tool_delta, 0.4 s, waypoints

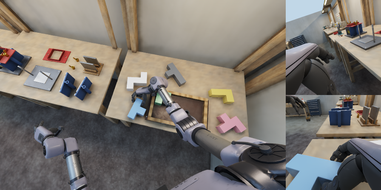R -34 834 268, -25 78 -57, -91 0 41, 52, tips 16 13 125, 24 82 126, 5 77 126, -11 40 66, -27 37 59. L -548 755 90, -21 89 40, 92 32 -22, 96, tips 15 12 123, 26 -105 124, 5 -106 125, -16 -106 122, -40 -102 103. Base. Camera 877, 0 93 36, 100 0 0

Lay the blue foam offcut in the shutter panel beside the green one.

R500500500500500500493t500500500i500493500m500498499r500500500l500500500 L500500500 B500500500
